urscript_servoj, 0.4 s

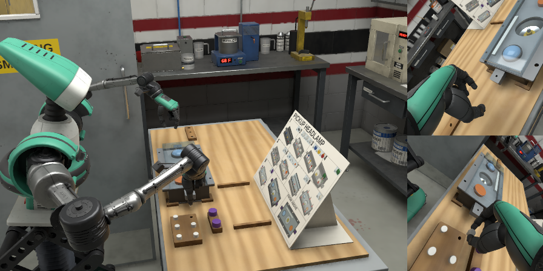R joints 89 69 -71 105 118 -75 -53, 462 -209 96, 2 1 -100, 4 100 1, 4, tips 15 32 124, 16 59 125, 7 44 65, -10 41 58, -22 41 52. L joints 76 94 -53 122 99 -63 0, 449 318 137, 1 0 -100, -87 49 -1, 22, tips 15 -21 124, 15 -73 125, 6 -43 74, -10 -40 66, -21 -39 59. Torso joints 209. Base. Camera 348 -1269 773, 14 91 -40, 99 -17 -3
servoj([1.5527, 1.1965, -1.2476, 1.8400, 2.0536, -1.3101, -0.9300]) # right
rq_move(245) # right
set_thumb([0.015, 0.032, 0.124]) # right
set_index([0.016, 0.059, 0.125]) # right
set_middle([0.007, 0.044, 0.065]) # right
set_ring([-0.010, 0.041, 0.058]) # right
set_little([-0.022, 0.041, 0.052]) # right
servoj([1.3196, 1.6411, -0.9249, 2.1259, 1.7196, -1.0929, -0.0077]) # left
rq_move(197) # left
set_thumb([0.015, -0.021, 0.124]) # left
set_index([0.015, -0.073, 0.125]) # left
set_middle([0.006, -0.043, 0.074]) # left
set_ring([-0.010, -0.040, 0.066]) # left
set_little([-0.021, -0.039, 0.059]) # left
set_torso([0.209])
set_base([0.000, 0.000, 0.0000])

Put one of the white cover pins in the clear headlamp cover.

servoj([1.6472, 0.9652, -1.2200, 1.7765, 1.9965, -1.3413, -0.7204]) # right
rq_move(255) # right
set_thumb([0.015, 0.041, 0.122]) # right
set_index([0.017, 0.051, 0.123]) # right
set_middle([0.007, 0.045, 0.064]) # right
set_ring([-0.011, 0.042, 0.056]) # right
set_little([-0.022, 0.042, 0.051]) # right
servoj([1.3191, 1.6415, -0.9255, 2.1266, 1.7192, -1.0920, -0.0075]) # left
set_little([-0.021, -0.039, 0.060]) # left
set_base([0.000, 0.000, 0.0001])
